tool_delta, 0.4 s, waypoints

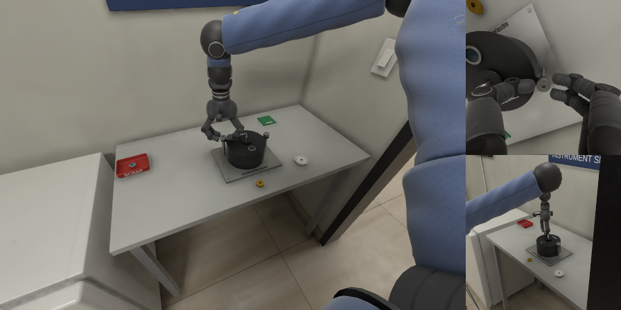R -40 467 601, 1 100 0, -99 1 14, 26, tips 0 -25 159, 15 24 160, -15 23 160. Base. Head -13 43. Camera 569, 0 68 73, 100 0 0

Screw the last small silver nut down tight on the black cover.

R499500500500500414501i500501500m500500500 B500501500
